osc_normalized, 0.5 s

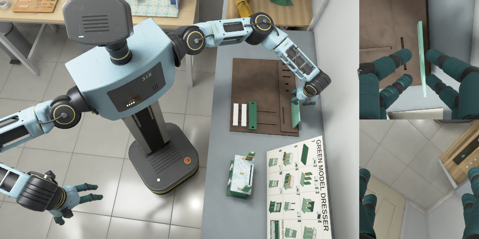R 315 -354 438, 0 0 -100, 0 100 0, 112, tips 19 -66 131, 19 66 131, -19 66 131, -19 -66 131. L 385 622 173, -13 19 -97, 71 71 5, 16, tips 19 16 131, 19 -16 131, -19 -16 131, -19 16 131. Base. Camera 605 -94 1261, -38 17 -91, 55 83 -7

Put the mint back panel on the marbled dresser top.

[0.000, 0.002, 0.001, 0.000, 0.000, 0.000, -1.00, 0.000, 0.000, 0.000, 0.000, 0.000, 0.000, 0.000, 0.000, 0.000, 0.000, 0.000, 0.000, -0.034, 0.093, -0.104, -0.067, -0.002, 0.092, 0.71, 0.000, 0.000, 0.000, 0.000, 0.000, 0.000, 0.000, 0.000, 0.000, 0.000, 0.000, 0.000, 0.000, 0.000, 0.000]
